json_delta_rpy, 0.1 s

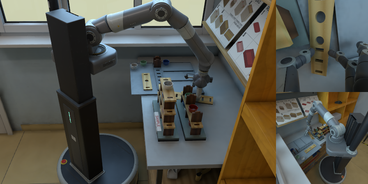R 499 -445 34, 5 7 -100, 85 53 8, 37, tips 0 -33 175, 30 103 173, 0 27 176, -30 107 171. Base. Camera -738 -1117 1015, 59 57 -58, 70 -71 1

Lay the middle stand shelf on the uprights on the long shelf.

{"arm": {"grip": 0.14}}
